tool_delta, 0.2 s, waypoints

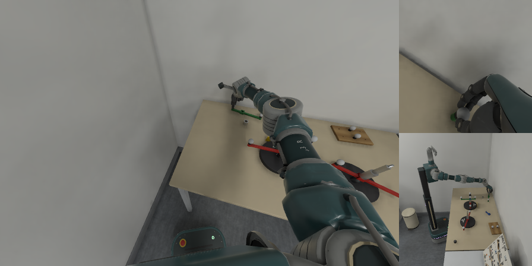R 215 584 683, -2 100 -3, 29 3 96, 16, tips 14 30 124, 23 59 125, 5 63 125, -10 43 56, -22 42 51. Base. Head -8 52. Camera 629, 0 79 61, 100 0 0

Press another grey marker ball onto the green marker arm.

R500500506500500500485t505528489i498485494m500486494r500500500l501499501 B500499500 E500500
